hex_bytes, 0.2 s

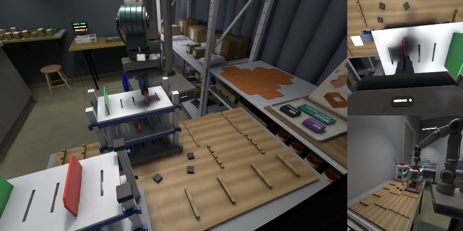R -110 294 507, 0 100 1, -94 0 -34, 3. Base. Camera 1420, -1 63 78, 100 1 0

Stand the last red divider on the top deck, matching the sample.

800800800800800800FFA800800800
